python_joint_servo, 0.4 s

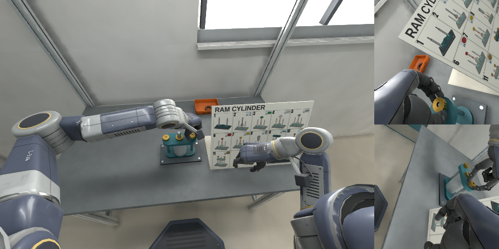R joints 91 28 -67 121 71 -112 -56, 312 -241 132, 0 0 -100, 34 94 0, 27, tips 15 18 124, 15 76 125, 6 44 74, -10 40 66, -22 39 60. L joints 19 79 -92 98 56 -61 41, 465 -59 152, 0 1 -100, -72 69 1, 19, tips 16 -29 124, 25 -64 125, 7 -64 125, -10 -41 58, -21 -41 52. Torso joints 593. Base. Head -5 50. Camera 111 -8 650, 64 -5 -77, -9 -100 0
right.servo_j([1.593, 0.480, -1.171, 2.112, 1.246, -1.952, -0.971])
right.gripper.move(0.027)
right.move_thumb(0.015, 0.018, 0.124)
right.move_index(0.015, 0.076, 0.125)
right.move_middle(0.006, 0.044, 0.074)
right.move_ring(-0.010, 0.040, 0.066)
right.move_little(-0.022, 0.039, 0.060)
left.servo_j([0.339, 1.384, -1.599, 1.713, 0.969, -1.064, 0.721])
left.gripper.move(0.019)
left.move_thumb(0.016, -0.029, 0.124)
left.move_index(0.025, -0.064, 0.125)
left.move_middle(0.007, -0.064, 0.125)
left.move_ring(-0.010, -0.041, 0.058)
left.move_little(-0.021, -0.041, 0.052)
torso.move(0.593)
base.move(0.000, 0.000, 0.000)
head.move(-0.086, 0.872)

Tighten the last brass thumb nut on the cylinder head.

right.servo_j([1.592, 0.480, -1.171, 2.113, 1.246, -1.952, -0.970])
right.move_index(0.014, 0.076, 0.125)
right.move_little(-0.021, 0.039, 0.060)
left.servo_j([0.367, 1.357, -1.529, 1.500, 1.545, -0.982, -0.328])
left.gripper.move(0.005)
left.move_thumb(0.017, -0.048, 0.118)
left.move_index(0.023, -0.053, 0.122)
left.move_middle(0.006, -0.053, 0.121)
left.move_ring(-0.010, -0.042, 0.057)
left.move_little(-0.021, -0.042, 0.051)
